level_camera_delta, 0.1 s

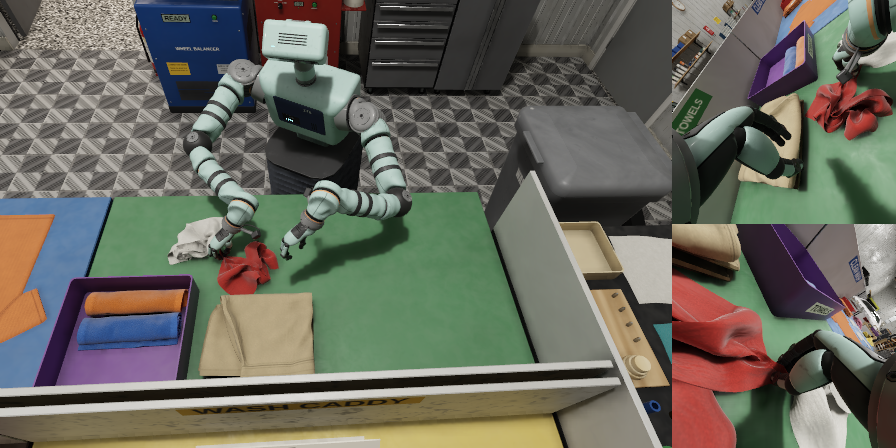R -308 1135 670, -3 100 -2, -83 -4 -55, 1, tips 13 34 103, 18 46 104, 4 48 104. L -69 982 603, 1 100 0, 78 -1 62, 30, tips 13 -18 104, 18 -61 105, 4 -61 105. Base. Camera 1953, 4 81 58, 100 -5 0

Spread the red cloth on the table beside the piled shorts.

R500487501500499500499t501505498i500495498m500499499 L500500501500500500499t500500500i500500500m500500500 B500500500
